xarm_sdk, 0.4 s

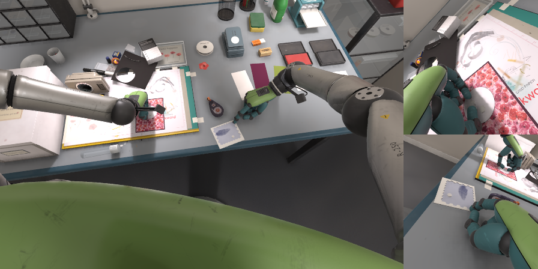R 508 -80 -14, -34 6 -94, -31 93 17, 0, tips 32 78 94, 29 110 121, 6 40 64, -10 38 59, -22 37 55. L 442 312 -2, 4 1 -100, -96 -28 -4, 5, tips 18 -33 106, 18 -61 107, 6 -44 74, -10 -40 66, -22 -39 59. Camera 107 14 681, 39 9 -92, 23 -97 0
right.set_servo_cartesian([508.0, -79.6, -13.5, 169.6, -17.4, -158.3])
right.set_gripper_position(0)
right.move_thumb(32.3, 78.3, 94.2)
right.move_index(28.7, 109.8, 121.3)
right.move_middle(5.7, 40.2, 63.6)
right.move_ring(-10.0, 37.9, 59.0)
right.move_little(-22.3, 37.4, 55.0)
left.set_servo_cartesian([442.0, 311.9, -2.0, -177.8, 0.2, -74.0])
left.set_gripper_position(42)
left.move_thumb(17.9, -32.8, 106.1)
left.move_index(18.0, -61.4, 107.3)
left.move_middle(6.1, -43.7, 74.5)
left.move_ring(-9.8, -40.3, 65.8)
left.move_little(-21.7, -38.9, 59.4)

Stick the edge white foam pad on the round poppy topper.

right.set_servo_cartesian([507.9, -80.7, -18.3, 170.8, -17.4, -158.6])
right.move_thumb(32.3, 78.2, 94.1)
right.move_index(25.7, 101.5, 124.1)
right.move_middle(5.7, 40.2, 63.5)
right.move_ring(-10.0, 38.0, 59.0)
right.move_little(-21.7, 37.7, 55.7)
left.set_servo_cartesian([444.8, 312.7, -3.2, -177.7, 0.2, -73.9])
left.move_thumb(17.0, -32.9, 106.1)
left.move_index(18.0, -61.5, 108.3)
left.move_middle(5.7, -43.8, 73.9)
left.move_ring(-9.9, -40.7, 65.6)
left.move_little(-21.5, -38.9, 59.5)
